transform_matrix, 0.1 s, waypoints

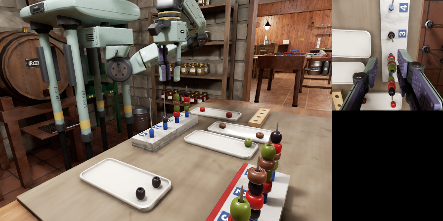R 590 -135 212, 0 0 -100, -100 1 0, 29. Base. Camera 942 -661 291, -55 78 -29, 82 57 -3
matrix: -0.009 -1.000 0.003 0.590 -1.000 0.009 -0.004 -0.135 0.004 -0.003 -1.000 0.212; gripper: 0.029
base: 0.000 0.000 0.000

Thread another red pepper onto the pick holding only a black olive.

matrix: -0.156 -0.988 -0.002 0.605 -0.988 0.156 0.003 -0.087 -0.003 0.003 -1.000 0.202; gripper: 0.032
base: -0.001 0.000 0.000
